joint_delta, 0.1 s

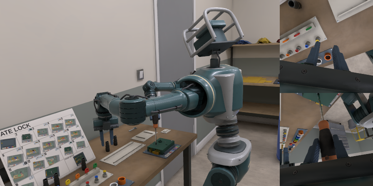R joints 75 20 -78 99 116 -73 121, 325 81 188, -49 54 -69, -73 -68 -1, 33. L joints 102 78 -104 110 92 -86 -8, 399 387 147, 1 -1 -100, -64 -77 0, 30. Torso joints 438. Base. Camera -338 1141 595, 57 -80 -21, -82 -57 -5

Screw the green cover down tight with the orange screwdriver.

R513481507478516467478467 L500501500501500500500500 B500500500
